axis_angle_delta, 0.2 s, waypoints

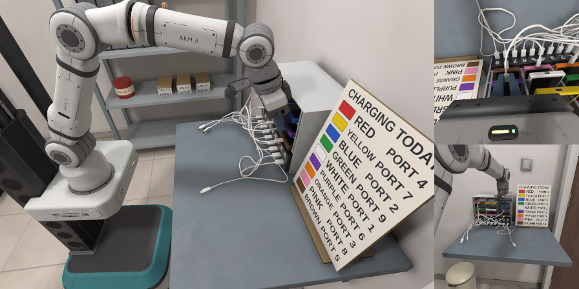R 709 -68 142, 34 3 -94, -11 99 0, 11. Camera 559 -555 508, -3 75 -66, 100 0 -5

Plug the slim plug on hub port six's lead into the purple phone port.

position: 0.1 0.0 -0.1; rotation: 0.15 -0.99 0.01 0.6; gripper: 0.0
